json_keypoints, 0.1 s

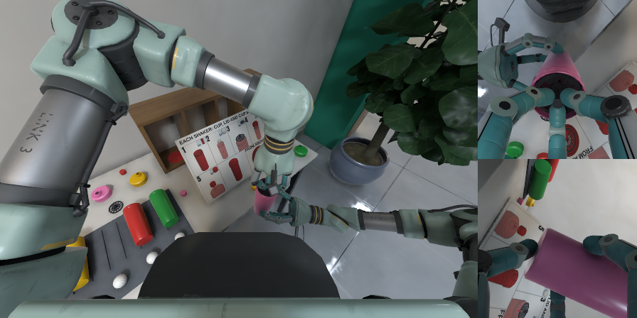R 347 -88 927, 17 98 0, 1 0 100, 56, tips 0 -31 146, 33 19 146, -33 20 146. L 347 -84 1065, -2 0 -100, -33 94 0, 7, tips 0 12 146, 10 -6 146, -10 -5 146. Base. Head 0 48. Camera 104 -3 1445, 67 0 -75, 0 -100 0
{"right": {"points": [326.2, -206.1, 926.9, 346.9, -87.7, 889.2, 347.3, -88.1, 965.3], "thumb": [0.0, -31.2, 145.8], "index": [33.2, 19.2, 146.0], "middle": [-33.2, 19.6, 146.1]}, "left": {"points": [349.2, -84.0, 1184.7, 342.6, -71.6, 1064.7, 351.5, -97.2, 1064.7], "thumb": [0.0, 12.1, 145.7], "index": [9.9, -5.9, 146.1], "middle": [-9.7, -5.4, 146.2]}, "base": [0.0, 0.0, 0.000], "head": [0.000, 0.838]}

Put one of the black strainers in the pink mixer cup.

{"right": {"points": [326.3, -206.0, 926.9, 347.1, -87.6, 896.8, 347.5, -87.9, 957.9], "thumb": [0.0, -23.6, 143.6], "index": [-0.9, 11.3, 132.0], "middle": [1.7, 11.6, 132.1]}, "left": {"points": [349.6, -83.4, 1178.2, 344.3, -74.3, 1058.3, 350.9, -93.2, 1058.2], "thumb": [0.0, 5.3, 142.2], "index": [0.9, -1.3, 141.3], "middle": [-2.5, -0.5, 142.1]}, "base": [-0.1, 0.0, 0.000], "head": [0.002, 0.838]}
